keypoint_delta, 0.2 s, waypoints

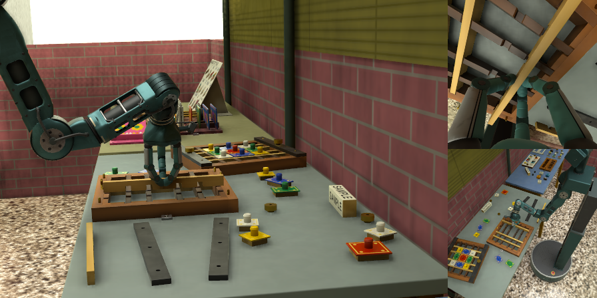R -158 364 1530, -2 100 4, 15 5 -99, 5, tips 0 -21 151, 5 3 152, -5 3 152. Base. Camera 438, -1 19 98, 100 3 0

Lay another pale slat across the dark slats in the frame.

R500500500498499511501500488t500521489i473484477m527484477
